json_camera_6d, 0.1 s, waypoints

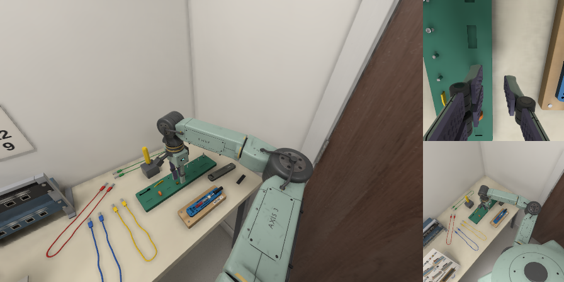R -131 148 645, 0 83 56, 68 41 -61, 25. Base. Camera 567, 0 -82 -57
{"arm": {"position": [-0.131, 0.148, 0.645], "rotation": [0.729, -0.382, 0.568, 0.684, 0.406, -0.606], "gripper": 0.025}, "base": [0.000, 0.000, 0.000]}

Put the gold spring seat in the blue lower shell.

{"arm": {"position": [-0.149, 0.160, 0.681], "rotation": [0.723, -0.390, 0.570, 0.691, 0.408, -0.597], "gripper": 0.025}, "base": [0.000, 0.000, -0.001]}
